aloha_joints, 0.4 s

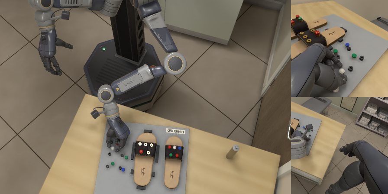R joints -76 82 57 107 -59 -102 -14, 436 38 287, -11 32 -94, 99 10 -8, 96, tips 15 -12 123, 21 106 124, 4 106 125, -13 107 122, -28 104 102. L joints 48 61 -99 83 9 -78 147, 611 310 24, 61 -8 -79, -14 -99 0, 11, tips 15 -28 124, 15 -65 126, 7 -44 74, -10 -41 66, -21 -39 59. Torso joints 500. Camera 895 626 1382, -37 -19 -91, -42 91 -2
[0.839, 1.065, -1.734, 1.449, 0.163, -1.354, 2.569, 0.12, 0.015, -0.028, 0.124, 0.015, -0.065, 0.126, 0.007, -0.044, 0.074, -0.010, -0.041, 0.066, -0.021, -0.039, 0.059, -1.328, 1.433, 0.997, 1.860, -1.030, -1.773, -0.249, 1.00, 0.015, -0.012, 0.123, 0.021, 0.106, 0.124, 0.004, 0.106, 0.125, -0.013, 0.107, 0.122, -0.028, 0.104, 0.102, 0.500]

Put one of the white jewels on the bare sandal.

[0.840, 1.065, -1.734, 1.450, 0.163, -1.354, 2.569, 0.00, 0.015, -0.035, 0.124, 0.016, -0.056, 0.126, 0.006, -0.044, 0.074, -0.010, -0.041, 0.066, -0.021, -0.040, 0.059, -1.328, 1.433, 0.997, 1.860, -1.030, -1.773, -0.249, 1.00, 0.015, -0.012, 0.123, 0.021, 0.106, 0.124, 0.004, 0.106, 0.125, -0.013, 0.107, 0.122, -0.028, 0.104, 0.102, 0.500]
